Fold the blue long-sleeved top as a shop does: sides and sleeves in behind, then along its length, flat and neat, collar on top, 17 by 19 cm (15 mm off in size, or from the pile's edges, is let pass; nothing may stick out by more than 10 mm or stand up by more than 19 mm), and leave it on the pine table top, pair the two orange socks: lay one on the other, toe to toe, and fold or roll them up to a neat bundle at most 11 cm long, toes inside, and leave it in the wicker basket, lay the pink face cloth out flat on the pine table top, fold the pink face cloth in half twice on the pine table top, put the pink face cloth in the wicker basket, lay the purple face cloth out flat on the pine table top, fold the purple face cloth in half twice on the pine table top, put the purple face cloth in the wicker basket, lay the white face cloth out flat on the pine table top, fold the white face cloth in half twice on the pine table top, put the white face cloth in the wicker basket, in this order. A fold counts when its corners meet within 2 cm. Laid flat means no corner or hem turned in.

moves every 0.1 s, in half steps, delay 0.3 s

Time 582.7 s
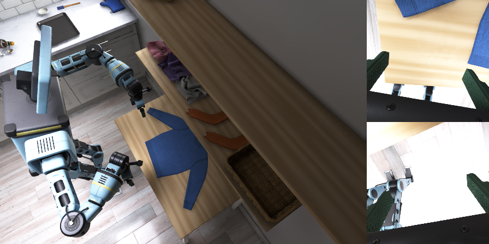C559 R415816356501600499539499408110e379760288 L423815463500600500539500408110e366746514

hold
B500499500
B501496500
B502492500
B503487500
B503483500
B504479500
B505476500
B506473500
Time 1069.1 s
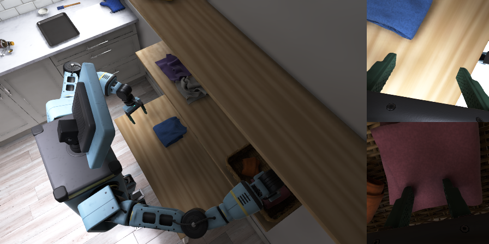C559 R578765319516598510548501412044e501732285 L423822451530591472431500427090e334754488

R505488496493496498500
R498472504487500492493
R493462510485502489500
R489464513486504491497e496478498
R484478519481504491500
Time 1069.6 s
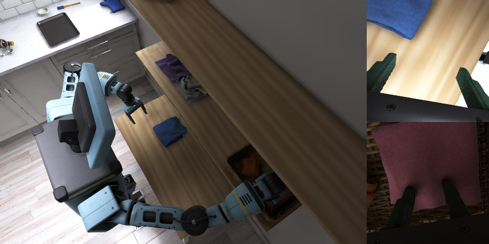C559 R580764317516598509555498416041e501731287 L423822451530591472431500427090e334755488

R479494525476506495500
R477502529473506497500
R478502531473506497497
R477502529475506496500
R477500526478506497500
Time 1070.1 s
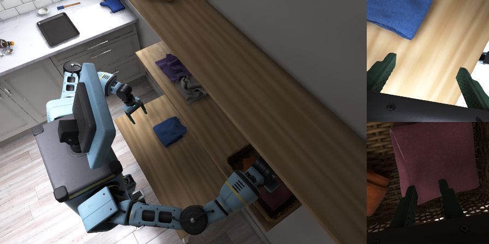C559 R576757322525596491551479417033e501727287 L423822451530591472431500427090e334755488

R485500516484504499500
R495500506494500499500
R500500500
hold
R502502499500500500503
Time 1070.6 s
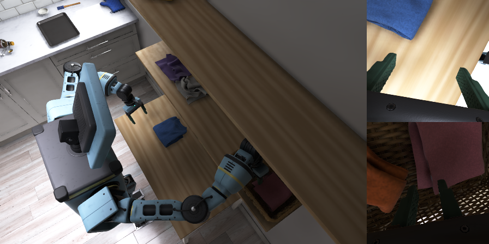C559 R570757329526591469546460421030e501726295 L423822451530591472431500427090e334755488

R502512499
R502524496500500500503
R504530492
R504528492
R504520492
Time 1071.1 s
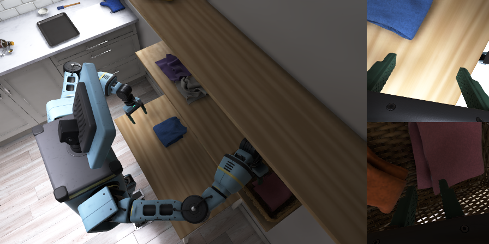C559 R570758329527591469546459421033e501727295 L423822451530591472431500427090e334755488

R506514491
R505510489
R503510490500500500495
R502506496
R501504502500500500490
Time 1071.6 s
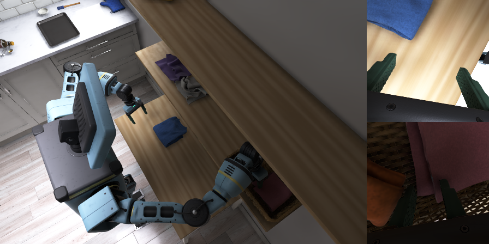C559 R572764327527591469546459421036e502730292 L423822451530591472431500427090e334755488

hold
R498502504500500500497
R498502504
R498502504501500502496
R498502504
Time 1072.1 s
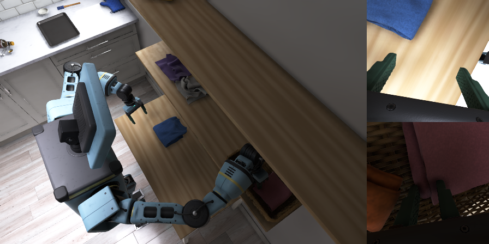C559 R572765326527591469546459421026e502731292 L423822451530591472431500427090e334755488

R500502503500500500497
R500502503500500500493
R500504503
R501504502500500500495
R501504502
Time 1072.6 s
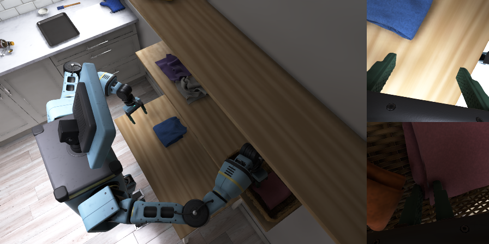C559 R572766327527591469546460421018e502731292 L423822451530591472431500427090e334755488

R501504502500500500497
R501506502500500500495
hold
R498506501
hold
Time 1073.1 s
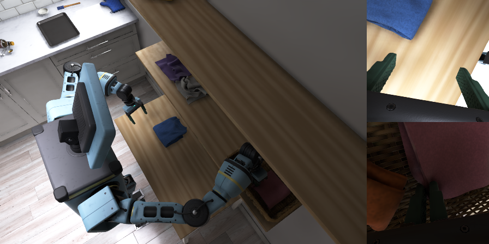C559 R571766327527591469545459421007e502731292 L423822451530591472431500427090e334755488

R501506502
hold
hold
R502496499504498505500e498490501
R503486498506498505500
R505480496508500504500
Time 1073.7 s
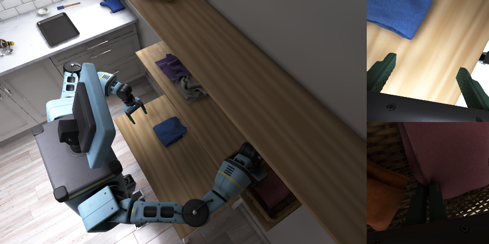C559 R571766327527591469545459421006e502731292 L423822451530591472431500427090e334755488

R504480495506500505500
R502480493505500504500
R504482492507500502500
R507484490507500502500
R511486487507500502500
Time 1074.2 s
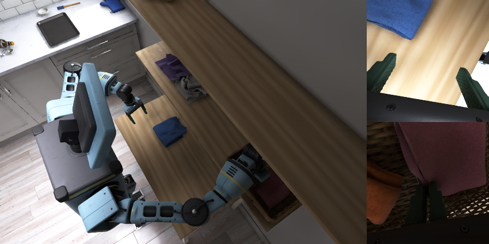C559 R572762326524593473548465419006e502728293 L423822451530591472431500427090e334755488

R509488486507498502500
R511488485507498502500
R511490482507500502500
R511492485507500502500
R507496490
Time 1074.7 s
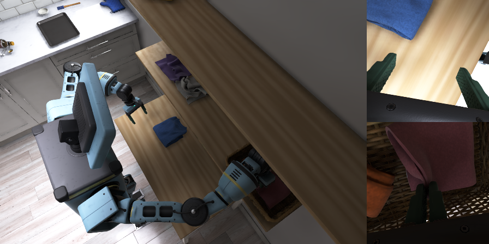C559 R574758324522595479548470418006e501726293 L423822451530591472431500427090e334754488

hold
hold
hold
R501506502497500500500
R500512503493500498500
R498516507490502497500
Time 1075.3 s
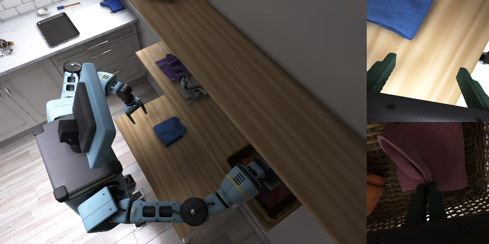C559 R576756320520597483550475417006e501726293 L423822451530591472431500427090e334754488

R498516507490502497500
R498514507492500496500
R499514506492500496500
R498514504492500496500
R498516507492500496500
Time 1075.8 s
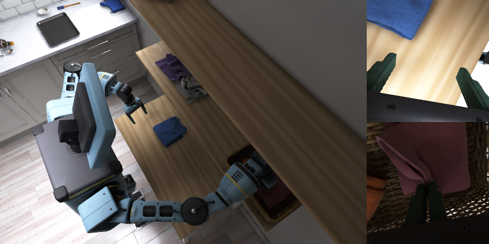C559 R576759321522595477548469418006e501727294 L423822451530591472431500427090e334755488

R498514507492502496500
R498514507493502498500
R498512504496500498500
hold
hold
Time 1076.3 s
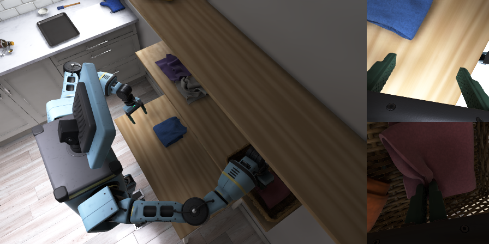C559 R575762323526592470546461420006e502729294 L423822451530591472431500427090e334754488

hold
hold
hold
R499502498500500500503
R498502501500500500511
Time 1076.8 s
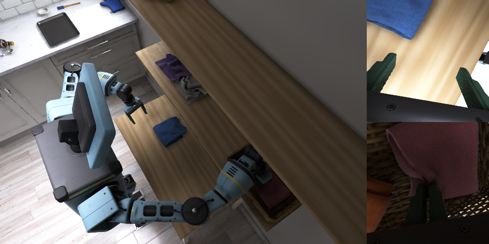C559 R575763324527591469546459421006e502729293 L423822451530591472431500427090e334755488

hold
R500502503501500502504
R498496504
R496490505500500500505
R496484505
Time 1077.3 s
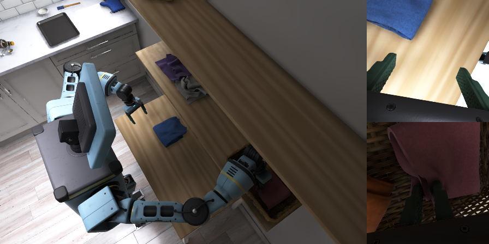C559 R575764324527591469546459421021e502730293 L423822451530591472431500427090e334755488

R496482505
R498482504504500502500
R495484504505500504504
R494484502506500505500
R493484500508500504500
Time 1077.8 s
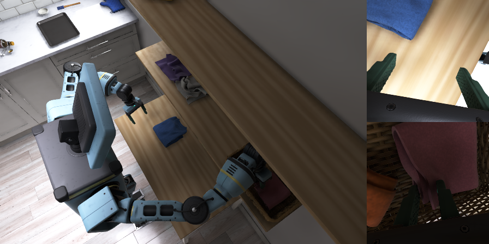C559 R574760325526591469546460421026e502728294 L423822451530591472431500427090e334754488

hold
R499498498501500502500
hold
hold
R496506505507498502509
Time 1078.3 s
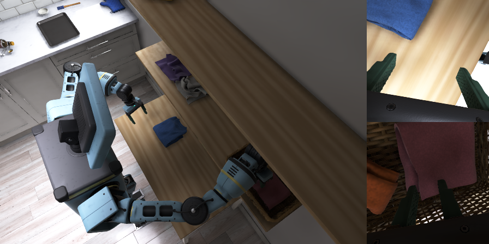C559 R572757325524594474547466419030e501726294 L423822451530591472431500427090e334754488

R490512510513498508518e500500490
R487516509515500511500
R489514508514500509500
R495516506
R498522504504500502500
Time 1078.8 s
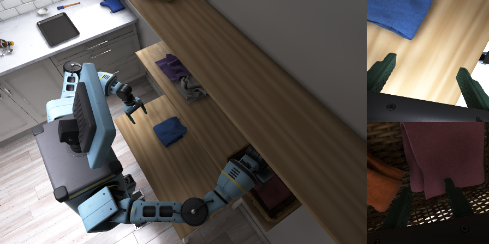C559 R571758327520596480549473417048e501727293 L423822451530591472431500427090e334755488

R498524501
R500520497500500500494
R500514497497500500500
R503506498496500498494
R503500498495500496500
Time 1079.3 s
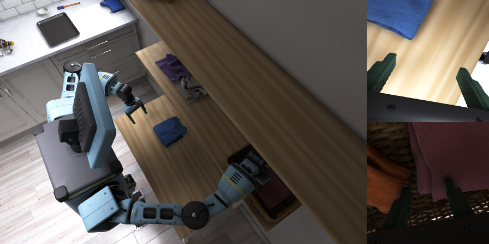C559 R570764328516598486550480416047e502729291 L423822451530591472431500427090e334755488

R502500496495500496494
R502500496495500496500
R502500496495500496493
R502500496495500496500
R502502496496500498492
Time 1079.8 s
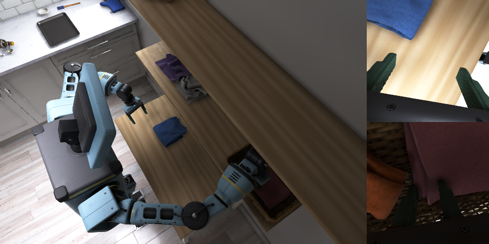C559 R570765327519597482550475417030e502730290 L423822451530591472431500427090e334755488

R503502498496500498500
R503502498496500498494
R502500496496500498500
R502500496496500498495
R502502496496502498495
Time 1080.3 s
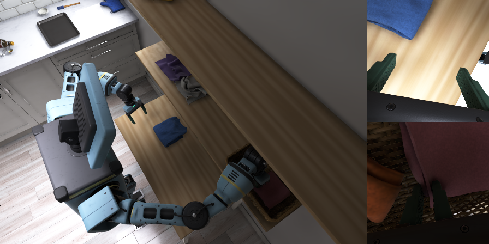C559 R571765326521595478549470418010e502730290 L423822451530591472431500427090e334755488

R503502498496502498500
hold
hold
hold
R502486496504500499500
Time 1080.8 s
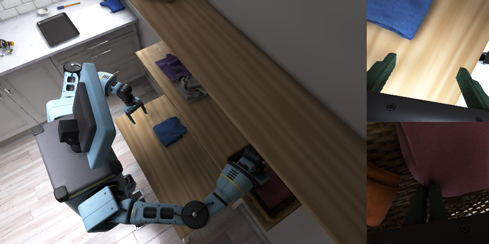C559 R572765325523594474548466419006e502730291 L423822451530591472431500427090e334755488

R504472495509500499500
R507468492509500499500
R507470492507498500500
R507470492509498499500
R507472490510500497500
R508474487510500497500
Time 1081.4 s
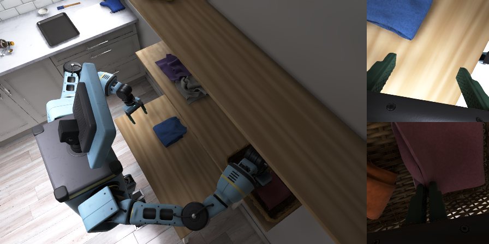C559 R572760324523595479548470417006e501728290 L423822451530591472431500427090e334755488

R508472484509500499500
R510472483509498499500
R510476483512498499500
R511478482512500499500
R512478479509500499500
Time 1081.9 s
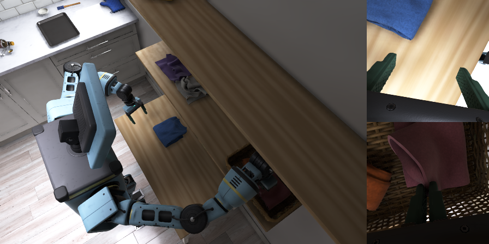C559 R574752321525596488548476416006e500726288 L423822451530591472431500427090e334755488

R512480479509498499500
R512484479509498499500
R513486478508500497500
R515486477508500497500
R516488474509498499500
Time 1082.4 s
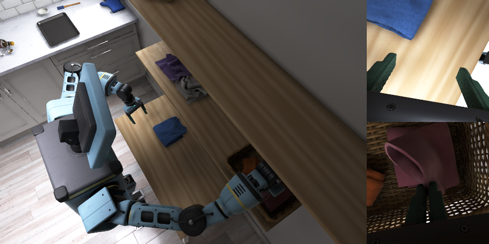C559 R578746316526596497549484414006e500723286 L423822451530591472431500427090e334755488

R514490475509498499500
R511494485
R504498495502500499500
hold
hold
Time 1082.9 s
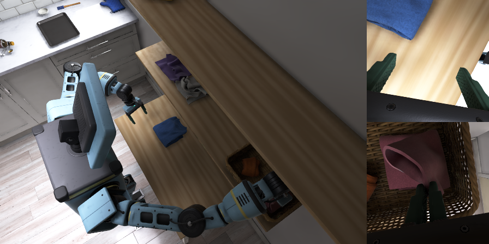C559 R581743310528596504550489414006e499722285 L423822451530591472431500427090e334755488

hold
R500500500
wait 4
R498514501497500502500
R500526503492502503500e500504500
R501532504491502501500
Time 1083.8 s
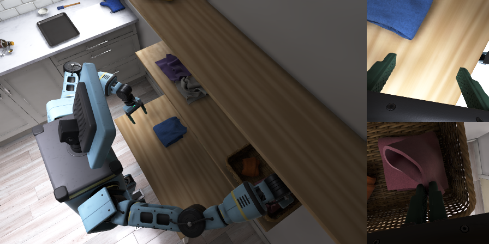C559 R582743308528596505550490414006e499722285 L423822451530591472431500427090e334755488

R498526507491502501500
R496528508490502503500
R494524512490502503500
R492522516488502501500
R491522519488502501500
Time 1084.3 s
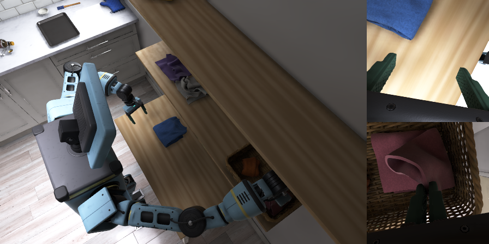C559 R582749309527596499549485414006e499724285 L423822451530591472431500427090e334755488

R492522516490502503500
R492522516488500501500
R490524517488500501500
R490522517488502501500
R492520516488502501500
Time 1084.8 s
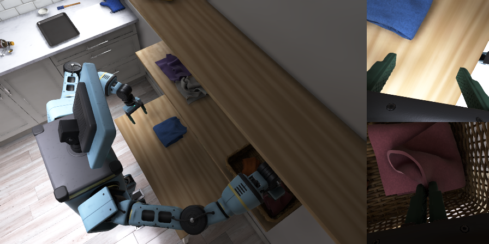C559 R580755313525596488548477415006e500726287 L423822451530591472431500427090e334755488

R492522516488500501500
R492522516487500499500
R493520515487500499500
R496512508492500499500
hold
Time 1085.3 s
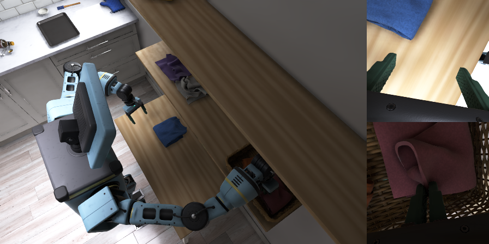C559 R577761318524594477548468418006e501728290 L423822451530591472431500427090e334755488

hold
hold
R498500501500500500510
R498500501500500500512
R500498503
